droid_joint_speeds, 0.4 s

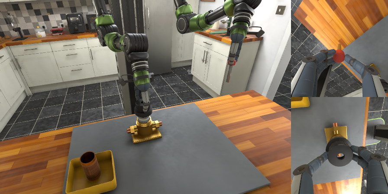R joints -10 22 78 -8 -66 -166, 648 -134 175, -8 0 -100, -99 6 8, 51, tips 0 -33 145, 12 34 146, -12 34 146. L joints 11 28 88 32 -95 128, 647 280 294, -3 4 -100, 65 -76 -5, 19, tips 0 19 145, 12 -17 146, -12 -17 146. Torso joints 833. Base. Camera 1186 -278 551, -82 24 -53, 31 95 -5

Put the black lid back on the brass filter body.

[0.01, 0.00, -0.26, -0.02, 0.26, 0.04, 0.72, 0.000, 0.000, 0.000, 0.000, 0.000, 0.000, 0.000, 0.000, 0.000, 0.00, 0.00, 0.00, 0.00, 0.00, 0.00, 0.96, 0.000, 0.000, 0.000, 0.000, 0.000, 0.000, 0.000, 0.000, 0.000, 0.000, 0.000, 0.000, 0.000]
